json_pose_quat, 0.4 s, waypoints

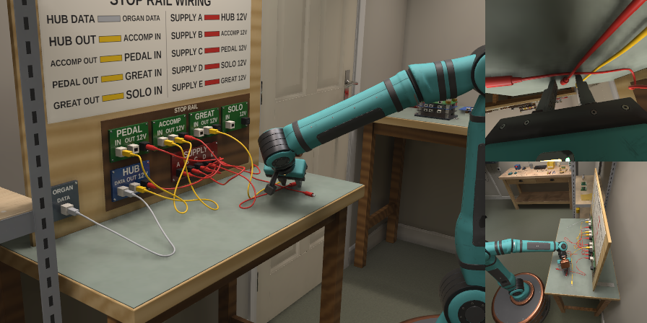R 527 -230 876, -21 -74 -64, 96 -28 0, 36. Base. Camera 577 1347 1374, 6 -96 -27, -100 -6 1
{"arm": {"position": [0.527, -0.230, 0.876], "rotation": [0.254, 0.724, 0.545, -0.337], "gripper": 0.036}, "base": [0.000, 0.000, 0.000]}

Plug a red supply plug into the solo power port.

{"arm": {"gripper": 0.003}, "base": [0.000, -0.001, 0.000]}
